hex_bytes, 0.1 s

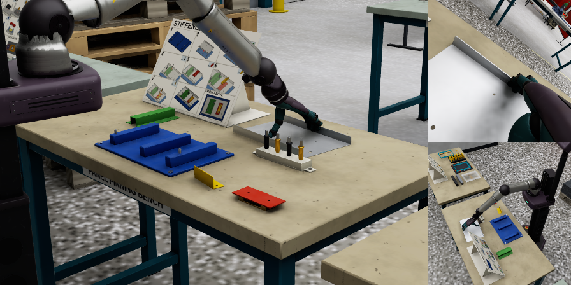R 201 648 1929, -1 100 -1, 82 1 57, 96, tips 15 -31 110, 21 128 107, 4 125 110, -13 129 106, -30 124 85. Camera 653, -1 32 95, 100 2 0

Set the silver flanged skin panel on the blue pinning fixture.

7FD80081780080080000080080080080180D7F98008107FB8018107F4800800800
